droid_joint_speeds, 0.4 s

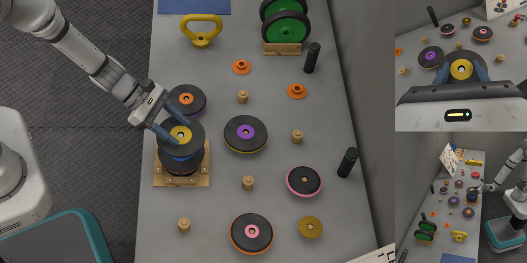R joints -2 17 139 -108 44 -28, 517 -130 1014, 52 -64 -56, -78 -63 -1, 54. Torso joints 516. Camera 256 -772 2041, 24 50 -83, 90 -43 0

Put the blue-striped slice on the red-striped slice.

[0.00, 0.20, 0.02, -0.20, 0.08, 0.29, 0.60, 0.000]
